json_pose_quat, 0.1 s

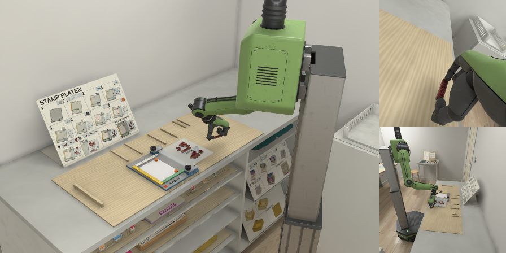R 268 -467 58, 1 -5 -100, -71 -71 3, 24, tips 16 20 106, 17 74 107, 7 45 63, -10 42 56. Base. Camera -24 1214 1067, 21 -85 -49, -97 -25 2
{"arm": {"position": [0.268, -0.467, 0.058], "rotation": [0.022, 0.924, -0.382, 0.015], "gripper": 0.024, "thumb": [0.016, 0.020, 0.106], "index": [0.017, 0.074, 0.107], "middle": [0.007, 0.045, 0.063], "ring": [-0.010, 0.042, 0.056]}, "base": [0.000, 0.000, 0.000]}

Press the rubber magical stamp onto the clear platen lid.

{"arm": {"position": [0.256, -0.456, 0.055], "rotation": [0.015, 0.928, -0.371, 0.012], "gripper": 0.009, "thumb": [0.016, 0.025, 0.105], "index": [0.017, 0.069, 0.106], "middle": [0.007, 0.044, 0.063], "ring": [-0.011, 0.044, 0.055]}}
